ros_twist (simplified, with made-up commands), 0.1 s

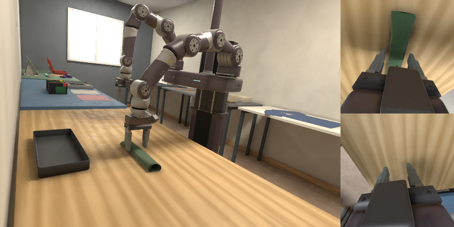R 341 -305 933, 1 0 -100, 97 -23 1, 50. L 561 111 834, 0 1 -100, -98 22 0, 63. Base. Camera 1053 687 1145, -74 -64 -22, -67 74 12

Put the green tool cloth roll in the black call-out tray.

right_twist: {linear: {x: 0.000, y: 0.000, z: 0.000}, angular: {x: 0.00, y: 0.00, z: 0.00}}
right_gripper: {position: 0.050}
left_twist: {linear: {x: -0.005, y: -0.006, z: -0.055}, angular: {x: 0.00, y: 0.00, z: 0.00}}
left_gripper: {position: 0.063}
cmd_vel: {linear: {x: 0.000, y: 0.000}, angular: {z: 0.00}}
